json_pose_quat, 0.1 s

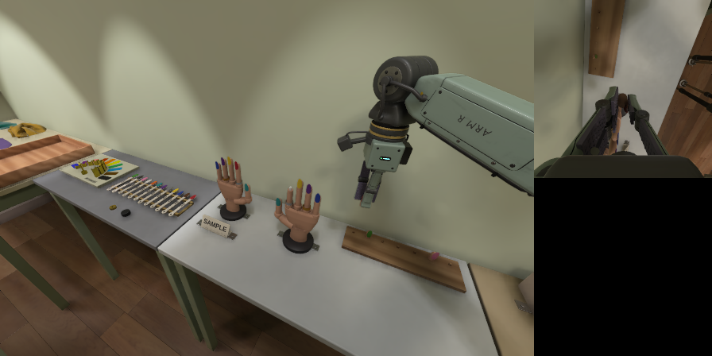R 671 10 1026, 0 -1 -100, -98 -17 0, 15. Base. Camera 235 41 1319, 75 39 -54, 46 -89 0
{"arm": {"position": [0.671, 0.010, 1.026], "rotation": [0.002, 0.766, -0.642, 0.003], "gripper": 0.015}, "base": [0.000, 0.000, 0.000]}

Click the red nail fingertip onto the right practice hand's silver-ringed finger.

{"arm": {"position": [0.654, 0.063, 1.044], "rotation": [0.000, 0.786, -0.618, -0.001], "gripper": 0.000}}
